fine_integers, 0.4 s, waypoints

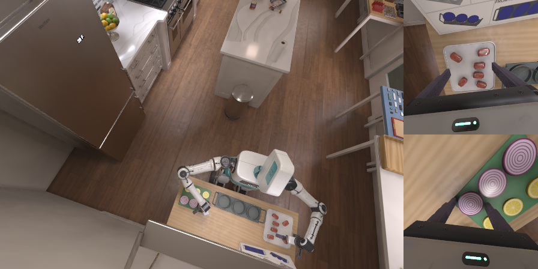R 376 -283 98, 0 0 -100, -82 -57 0, 92. L 410 398 213, 0 0 -100, 3 -100 0, 128. Base. Camera 397 -417 1704, -38 -4 -92, -28 96 8
37577,-28309,9775,-27778,14583,21,9195,41023,39779,21307,31388,396,-4,12800,0,0,0

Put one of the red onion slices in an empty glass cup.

37599,-28292,9918,-27775,14584,21,7086,41011,39789,21286,31388,397,-7,12800,5,-4,0
